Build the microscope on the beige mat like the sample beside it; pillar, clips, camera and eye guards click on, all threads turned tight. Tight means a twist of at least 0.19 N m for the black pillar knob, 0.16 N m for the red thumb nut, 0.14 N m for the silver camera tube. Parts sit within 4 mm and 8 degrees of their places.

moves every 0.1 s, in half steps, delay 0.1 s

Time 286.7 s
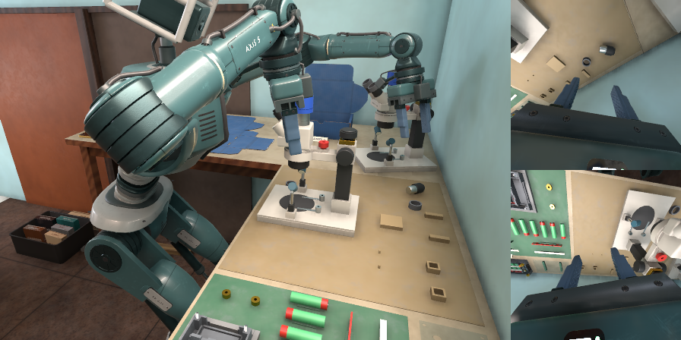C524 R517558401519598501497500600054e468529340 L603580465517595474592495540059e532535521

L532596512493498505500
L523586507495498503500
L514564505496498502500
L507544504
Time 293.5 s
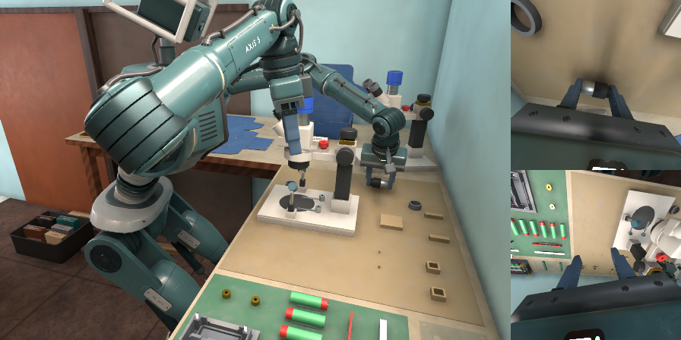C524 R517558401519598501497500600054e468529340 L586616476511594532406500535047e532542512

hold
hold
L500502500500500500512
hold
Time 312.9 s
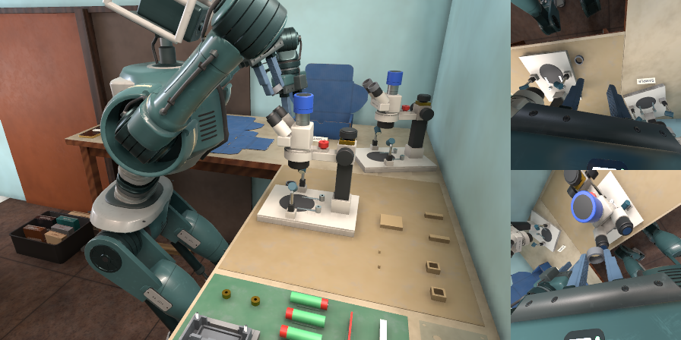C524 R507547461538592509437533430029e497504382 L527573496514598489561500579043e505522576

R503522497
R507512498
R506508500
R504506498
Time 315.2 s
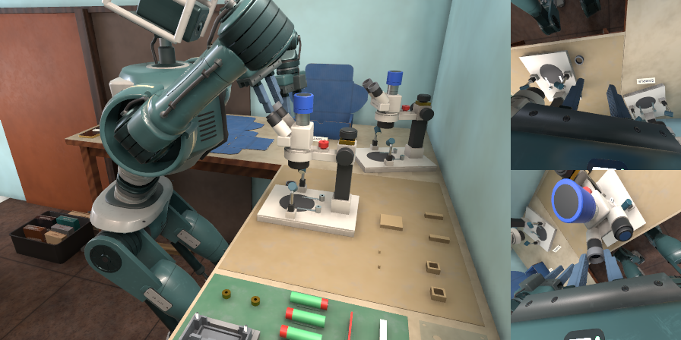C524 R510555460540591510439535429029e500508380 L526573496515598489561500579043e505522576

R520528496 L503502500
R521532495497502500500
R521532495
hold
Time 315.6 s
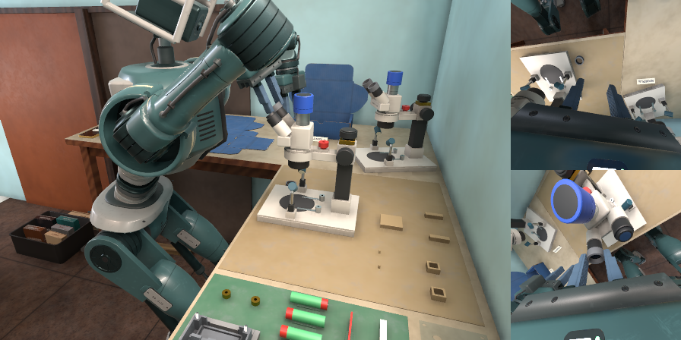C524 R510555460540591510439535429029e500508380 L526573496515598489561500579043e505522576

hold
R511518497
R505506497499500501500e497496500
R500498497500500503500e496494499
R496494499e496494499
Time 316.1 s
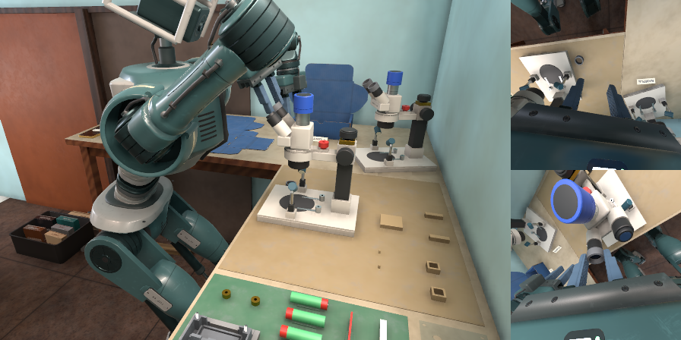C524 R510555460540591510439534429029e500508380 L527573496514598489561500579043e505522576

R496494502
hold
hold
hold
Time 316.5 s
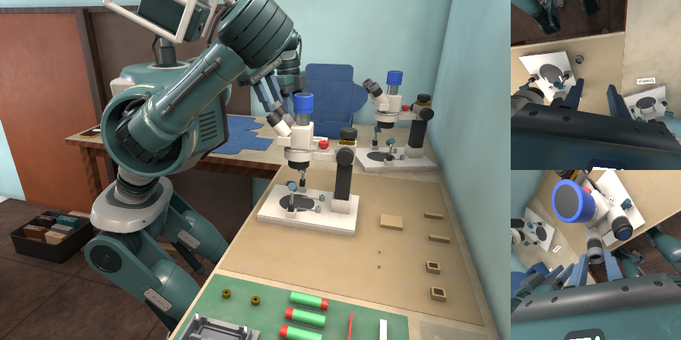C524 R510554460539592510438534429029e499507380 L527573496514598489561500579043e505522576

R501504499
R504508498
R504508498
R503504500500500500510
hold
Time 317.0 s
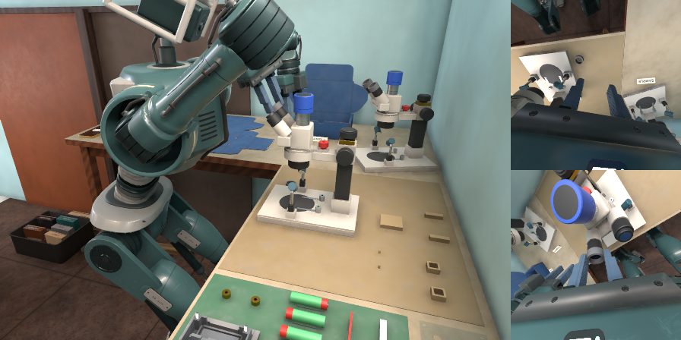C524 R510555460539591510439534429029e500507380 L526573496514598489561500579043e505522576

R503504500499500501500
hold
R497498500 L500504497500502500500
R485482502 L499524483497514497500
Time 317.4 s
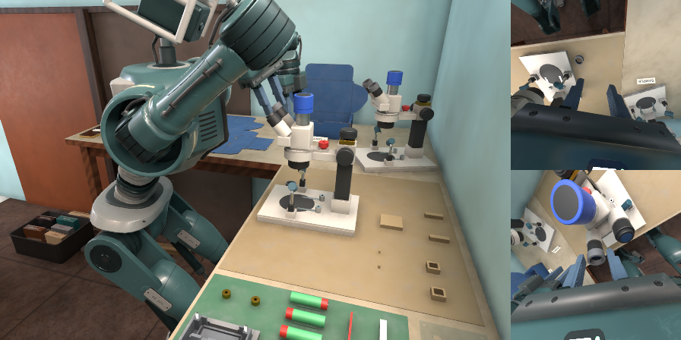C524 R511556460539592510438534429039e500508380 L527573496514598489561500579043e505522576

R472468502500506500500 L497546468494528492500
R467466486502524504500 L496562456489542488500
R468474466502544510500 L494568449485552490500
R479488449502558513500e468482479 L493568448482556490500
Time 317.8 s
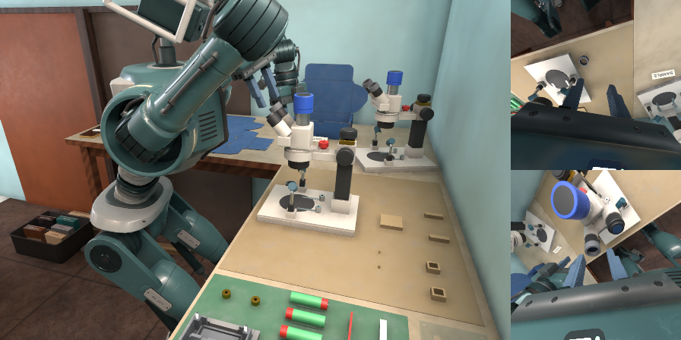C524 R505550458538592506429533437039e495503380 L526584488517597480578499562043e511529574

R487502440505564512500e467490468 L493568454482554490500
R489506440508568512500e470498462 L494564462484546494500
R490506443509570514500e471502461 L494558473487536496500
R488506444511572512500e469506459 L498544487491522498500
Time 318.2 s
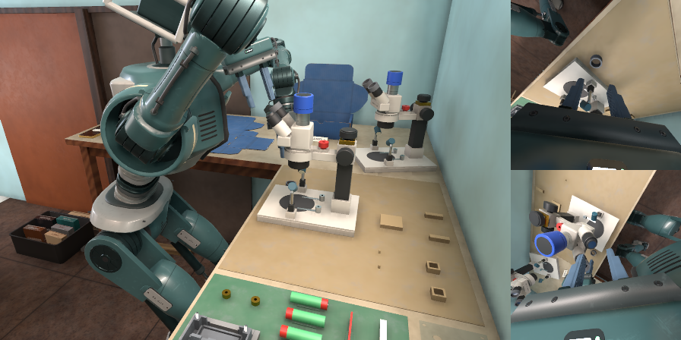C524 R502549447530595495408527473039e490502375 L525597480513593465595499533043e514537573

R490508445512574511500e468510455 L500530494496510499500
R490508445515576508500e463512451 L500520497
R491508447516576506500e459516450 L500514500
R491508447517576505500e455522449 L500508500
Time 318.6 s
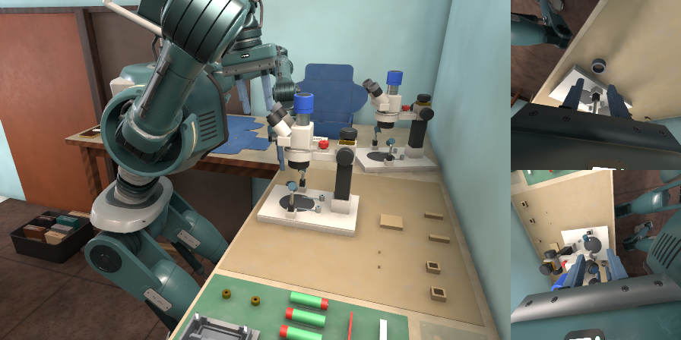C524 R500551435518598492406519529039e483504365 L525605478509591460598499522043e516542573

R493510448517576502500e452528446 L500506500
R493512445517578499500e449532446
R494514444517578496500e444538445
R494516441515574495500e442546448
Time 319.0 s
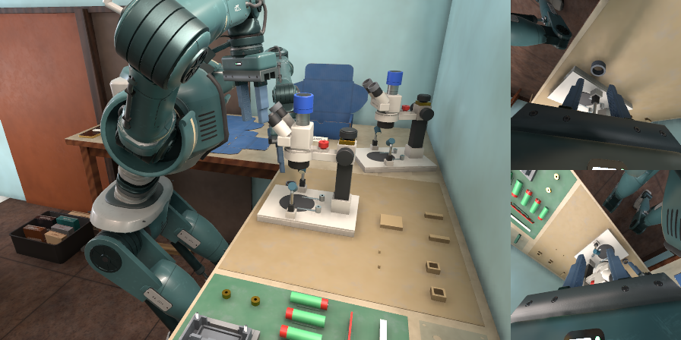C524 R499553423512599497438510578039e472510353 L525606478510591460598499522043e516542573

R495518442514568494500e445550454
R497514452509552492500
R498510463505536494500
R499508475503522497500
